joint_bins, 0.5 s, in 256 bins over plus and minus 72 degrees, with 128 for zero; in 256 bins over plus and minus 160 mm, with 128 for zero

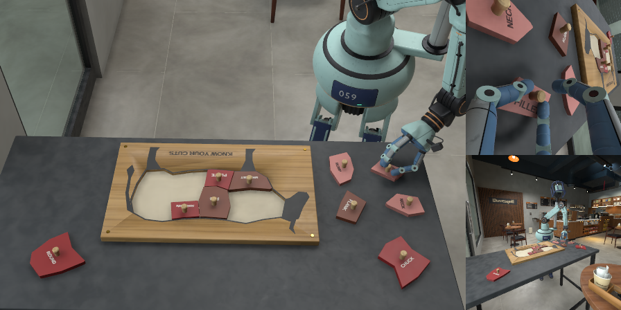R joints -48 41 129 88 -61 54, 369 151 24, 65 -50 -57, -31 -86 41, 29, tips 0 -23 146, 19 11 146, -20 11 147. Torso joints 265. Base. Camera 1480 77 1194, -64 -22 -74, -33 95 0

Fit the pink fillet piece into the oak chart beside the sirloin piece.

128 128 128 128 128 128 30 128 136 129 125 126 128 132 126 127 128 128 128 128
